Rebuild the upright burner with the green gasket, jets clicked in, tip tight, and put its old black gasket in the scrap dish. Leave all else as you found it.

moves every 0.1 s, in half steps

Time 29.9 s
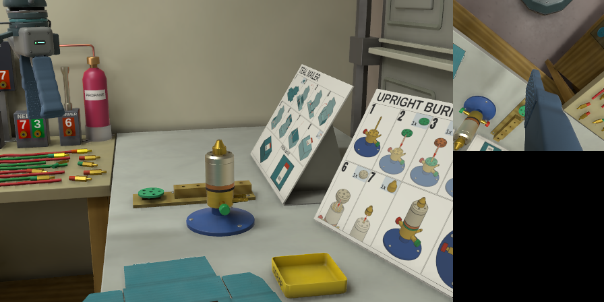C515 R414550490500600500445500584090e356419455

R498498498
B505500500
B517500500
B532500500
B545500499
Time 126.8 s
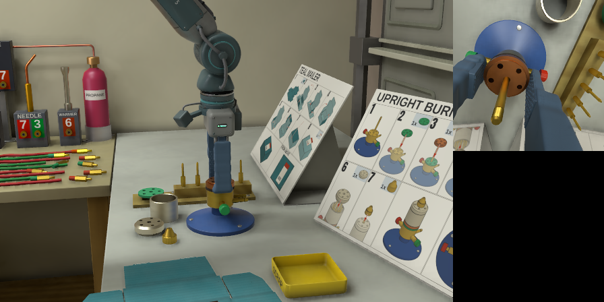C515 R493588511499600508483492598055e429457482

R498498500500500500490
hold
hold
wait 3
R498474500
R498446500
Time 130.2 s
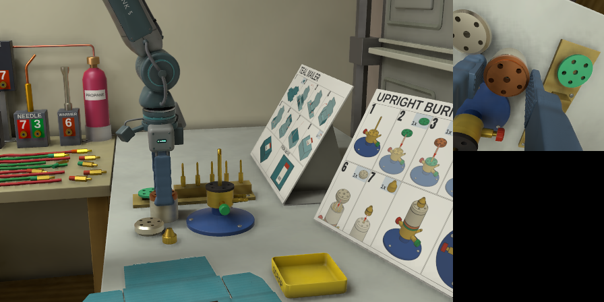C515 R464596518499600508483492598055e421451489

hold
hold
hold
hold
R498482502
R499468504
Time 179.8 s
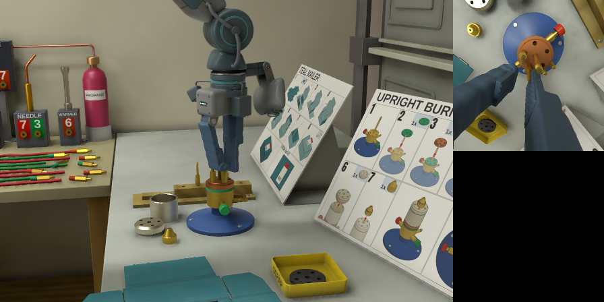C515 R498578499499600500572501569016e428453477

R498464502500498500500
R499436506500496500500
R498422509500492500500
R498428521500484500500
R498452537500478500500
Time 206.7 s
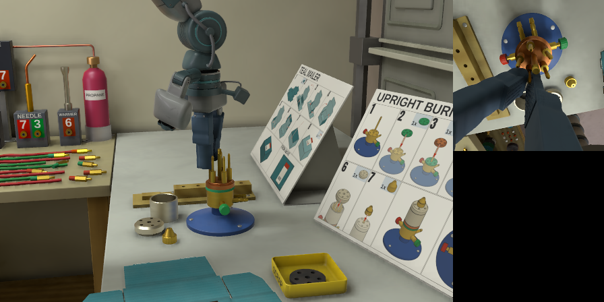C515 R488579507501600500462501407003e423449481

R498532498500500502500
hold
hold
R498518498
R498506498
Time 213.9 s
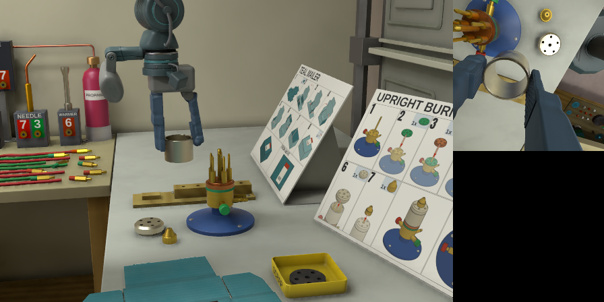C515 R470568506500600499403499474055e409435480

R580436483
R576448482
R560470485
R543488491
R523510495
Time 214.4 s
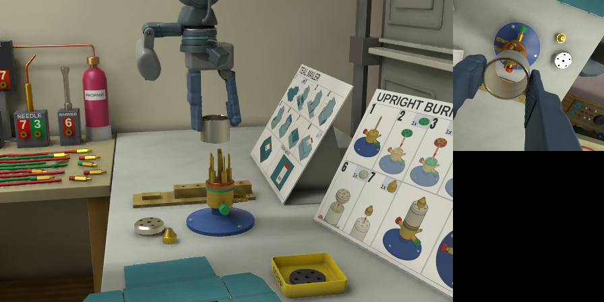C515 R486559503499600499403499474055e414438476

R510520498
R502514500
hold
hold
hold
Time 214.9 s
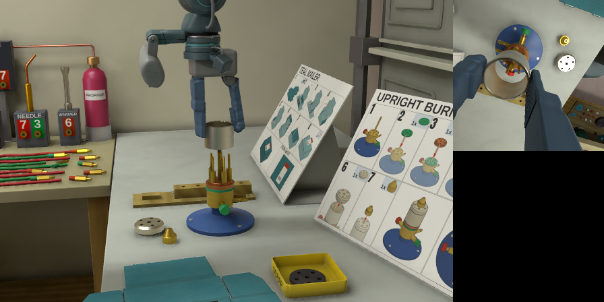C515 R487562503500600499403500474055e416440476

R498514498502500500500
R498530498
R498542498
R498544500
R496538501
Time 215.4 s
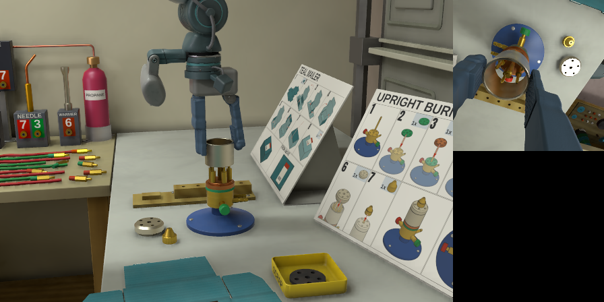C515 R487572502500600500403500474055e420444477

R496528501
R496524501
R498524500
R498524500
R498520500
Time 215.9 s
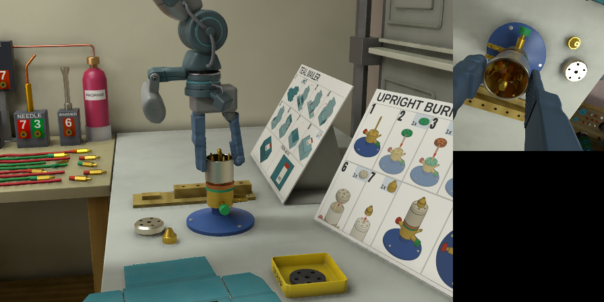C515 R487579503500600500403500474055e423448479

R498510500
hold
hold
R498500498500500500514
hold
hold
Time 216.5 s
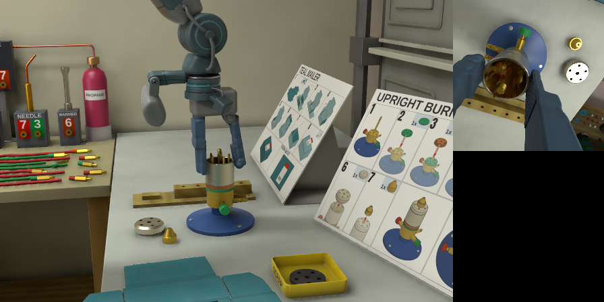C515 R487580502500600500403500474065e423448479

R498498500
hold
hold
R496480499
R494462499
R489440498
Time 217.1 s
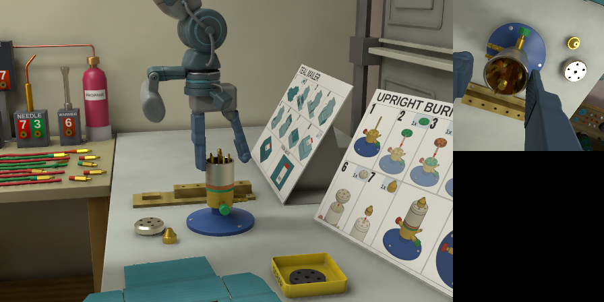C515 R487577502500600500403500474069e422446478

R481432496500498502500
R461446488498496502500
R441474480499496504500
R418502472497496505500
R403520467497496505500
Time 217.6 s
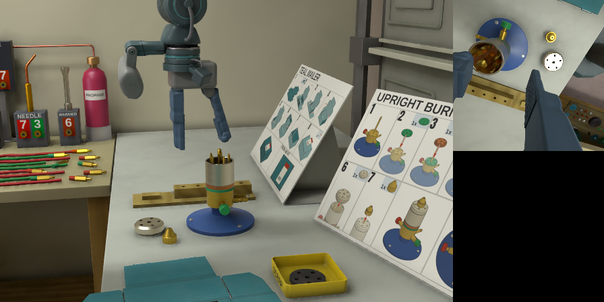C515 R475567498498600499404498472069e412436475

R397540467497494507500
R406554469499494506500
R427576475499494506500
R449592482499496504500
R472596492499498504500
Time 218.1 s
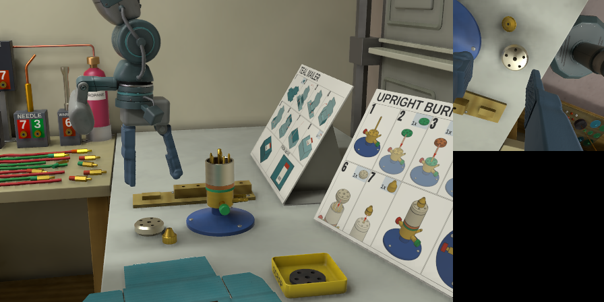C515 R454584491493600498406493467069e414438476

R487584497498498502500
R496560499
R498538498
R498516500
hold
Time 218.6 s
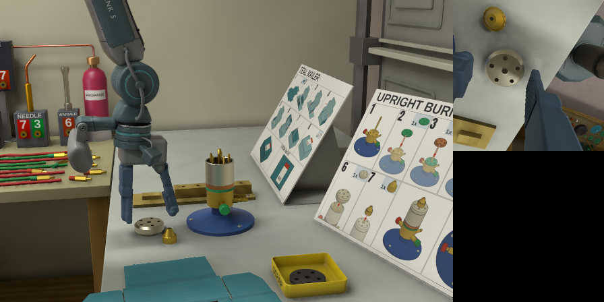C515 R453600491492600497406492466069e422448480

hold
hold
R500514498
R500530500
R502530502
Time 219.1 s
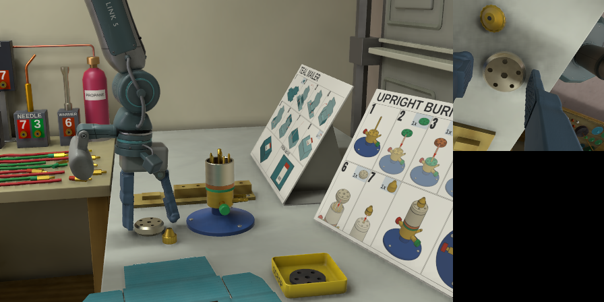C515 R453604491492600497406492466069e424450480

R502520502
R500508500
hold
hold
R498498500500500500460
R500498500500500500460
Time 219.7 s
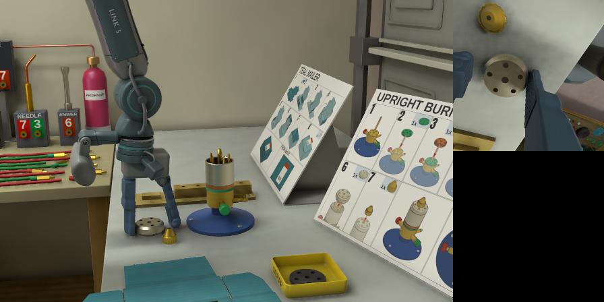C515 R453606491492600497406492466069e426453481

R500498500500500500460
hold
hold
hold
R498498500500500500460
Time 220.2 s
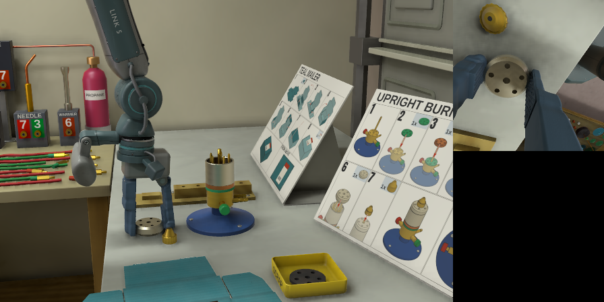C515 R454606491492600497406492466055e426453481

R498498500500500500490
R498498500500500500490
R498498500500500500490
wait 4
R498476498
R498450500
R500420502
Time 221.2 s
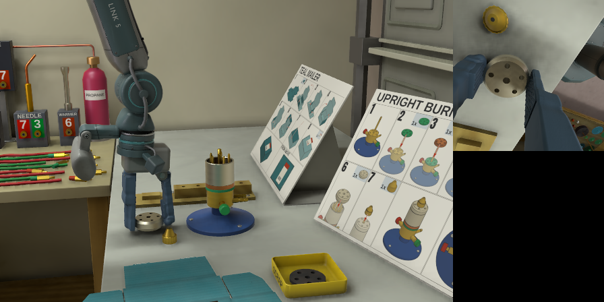C515 R454601491492600497406491466055e424449480

R505402503
R518394506
R533400511
R553412517
R570424522500502500500
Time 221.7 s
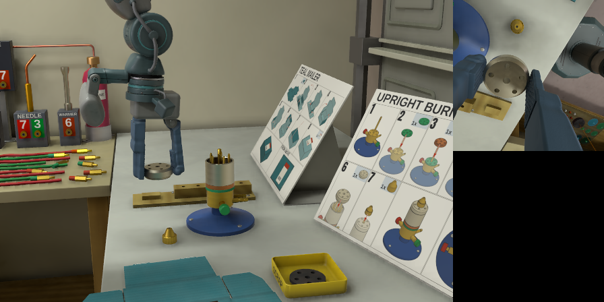C515 R461577494492600497406491466055e412436475

R581436526
R583446527
R577454525
R566462521
R551478518502502498500
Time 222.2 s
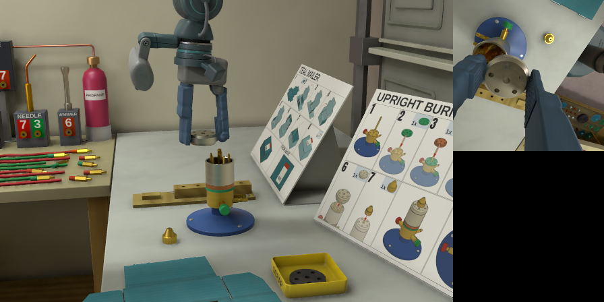C515 R481564500491600497406490467055e417440476

R537498513
R522514508
R509518504
R500512502
hold
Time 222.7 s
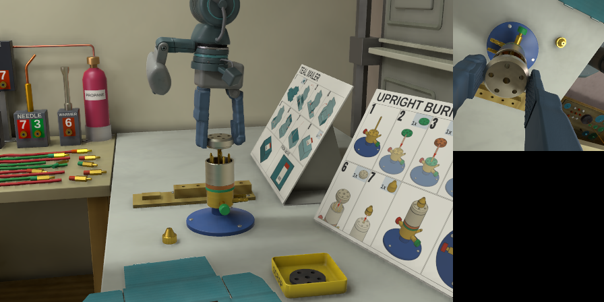C515 R487567502491600497406491468055e421445478

R496494499500500498500
hold
R498496500
R498502500
R498508500
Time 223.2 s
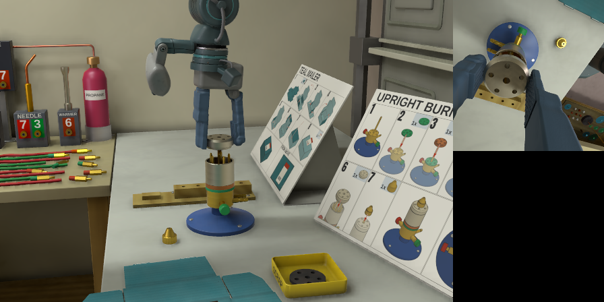C515 R487568502492600497406491468055e421445478

R498510500500498498500
R498510500
hold
hold
R498496500
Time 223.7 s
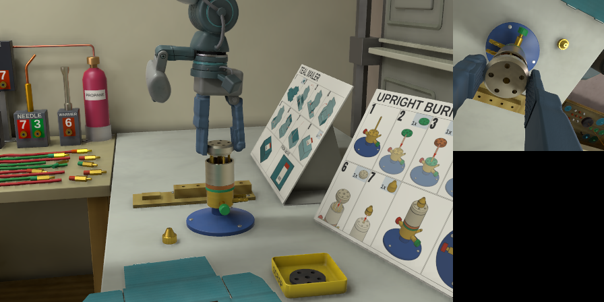C515 R487570502492600497406492467055e422446478

hold
hold
R498502500
R498508498
R498514498
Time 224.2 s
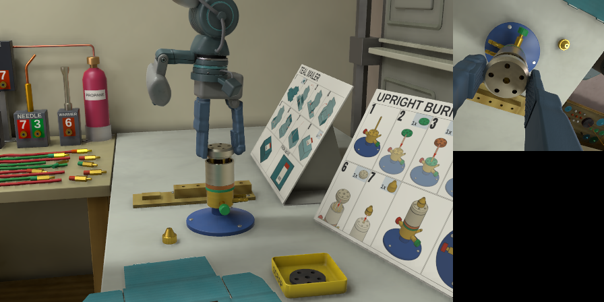C515 R487572502492600497406492467055e423447478

R498512500
R498512500
R496510501
hold
hold
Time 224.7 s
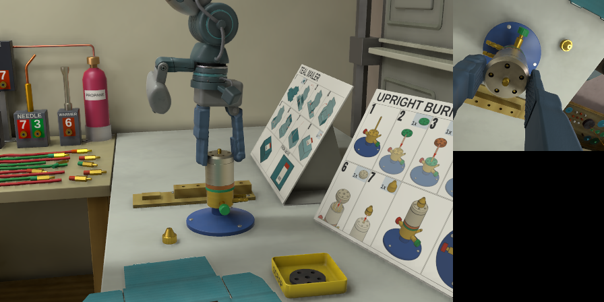C515 R487575502492600497406492467055e424449479

R498498500
hold
R498500500500500500514
hold
hold
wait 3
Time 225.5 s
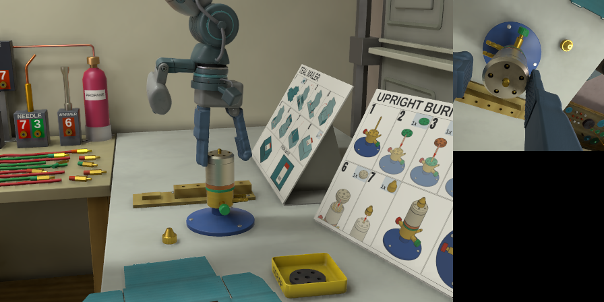C515 R487576502492600497406492467069e424449479

R496482499
R493466497
R490450492500494500500
R487446486500486500469
R476458472500478500500
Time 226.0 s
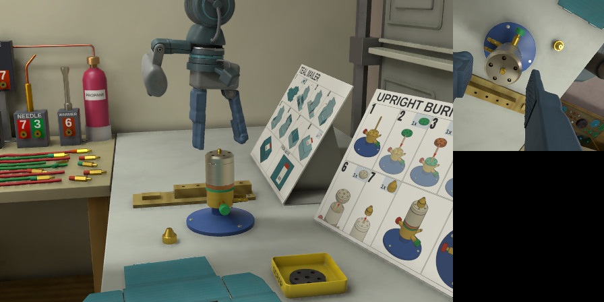C515 R485566500493600496408492461065e420444477

R464476456500470500500
R455490444500466500500
R455498442500464500500
R455512444500462500500
R458524446498462500500
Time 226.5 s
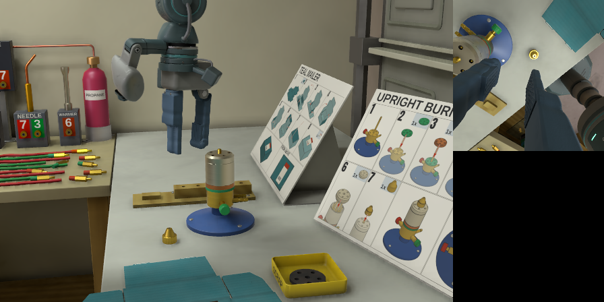C515 R474566486494600495426492433038e413435470

R461546451498464500500
R467566462500466500500
R479586476500472500500
R489594488498480500500
R495590497498484500500
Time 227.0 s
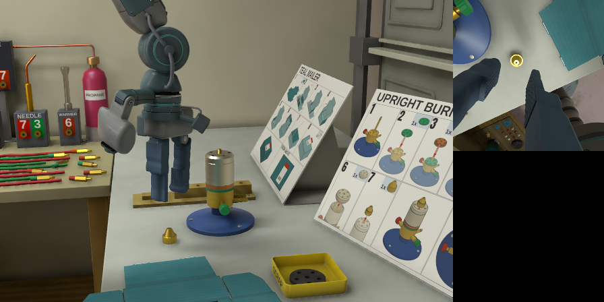C515 R469587478495600493445491417038e420441469

R498576500500488500500
R498552500500492498500
R498534500500496498500
R496514501
hold
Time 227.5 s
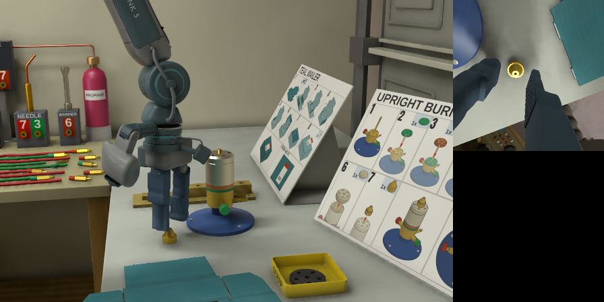C515 R469598478496600493450492414038e427450472

R498496500
hold
hold
hold
R498512500
R498524502
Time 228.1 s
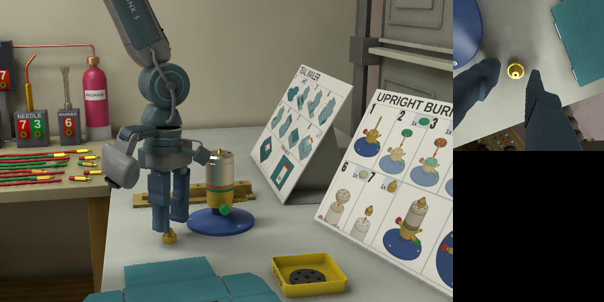C515 R469600478496600493450492414038e428451472

R498530502
R498526502
R498520502
R501514504
hold
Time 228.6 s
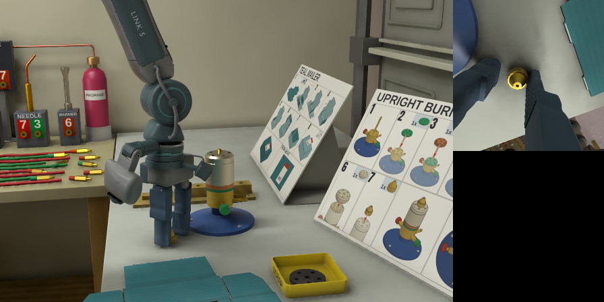C515 R470606479496600493450492414038e431456473

hold
R498498500500500500462
hold
hold
hold
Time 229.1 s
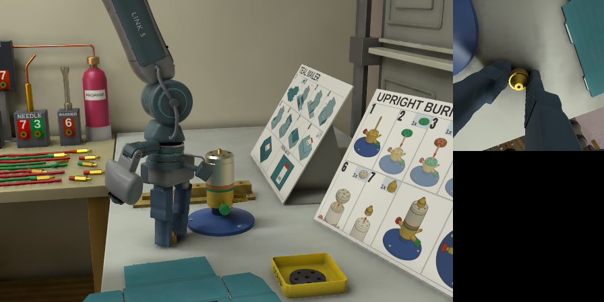C515 R470606479496600493450492414025e431456473

hold
hold
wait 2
R498474500500496500500
R498448500500492500500
R498418502500488500500
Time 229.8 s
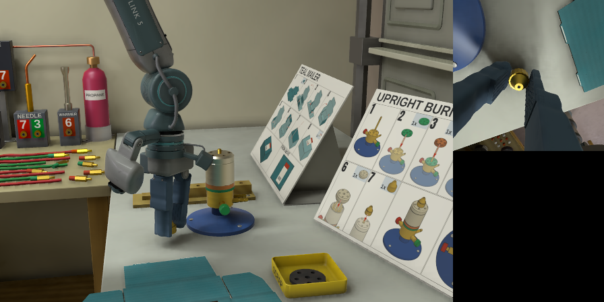C515 R470599479496600493453492412025e429453472

R503400505500482500500
R515394515500476500500
R528400527500470500500
R538416537500466500500
R546430543500464500500
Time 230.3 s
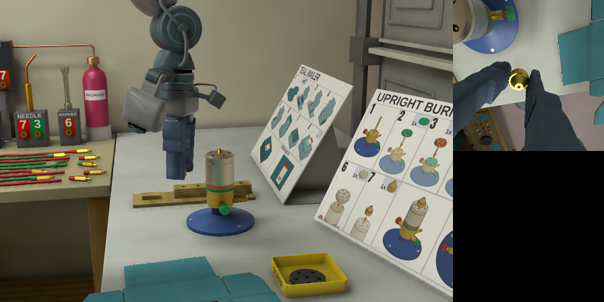C515 R477575485498600492477492403025e418440472

R553444548500462500500
R555452550500462500500
R554458550500464500500
R551462546502466498500
R540478536502470498500
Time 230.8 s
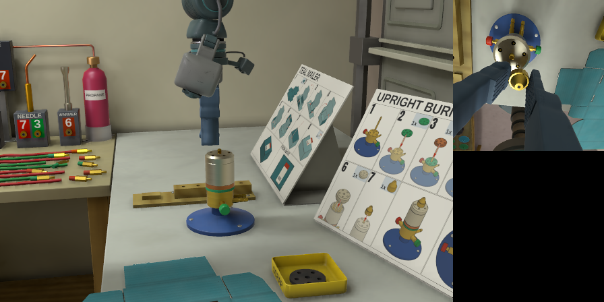C515 R491564498501600492510492401025e419442476

R531494528500476500500
R518512519500484500500
R506520509500490500500
R500514502502496498500
hold
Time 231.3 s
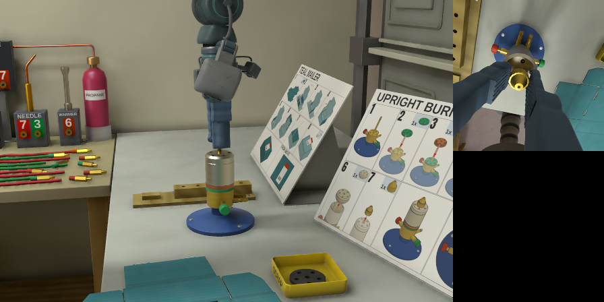C515 R495567501501600492521492403025e422447479

hold
hold
R498504500
R498510500
R496514501
